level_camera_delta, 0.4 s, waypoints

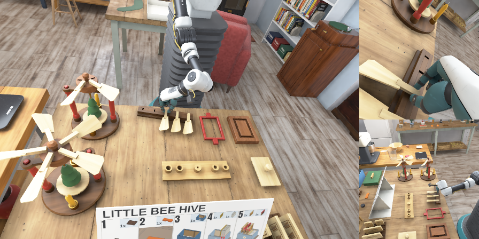R 47 671 652, 0 100 0, -100 0 6, 2, tips 15 34 125, 16 57 126, 6 44 74, -10 40 66, -21 39 59. Base. Camera 714, 12 74 66, 99 -17 0

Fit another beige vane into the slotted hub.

R501481501495505501498t501512496i502489496m500500495r500500495l501500496 B500500500
